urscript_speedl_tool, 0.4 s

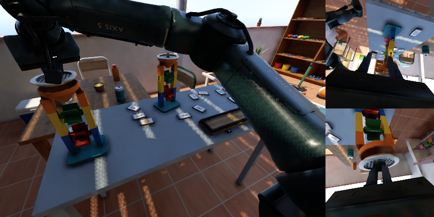R -295 130 357, -51 71 48, -70 0 -72, 13. L -434 183 218, 67 68 30, -41 0 91, 44. Base. Head -23 34. Camera 442, 0 56 83, 100 0 0

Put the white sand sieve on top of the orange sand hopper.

speedl(in_tool([0.004, -0.001, 0.000, 0.00, 0.00, 0.00]), a=5) # right
rq_move(253) # right
speedl(in_tool([0.000, 0.000, 0.000, 0.00, 0.00, 0.00]), a=5) # left
rq_move(152) # left
set_base([0.000, 0.000, 0.000])
set_head([0.00, 0.00])
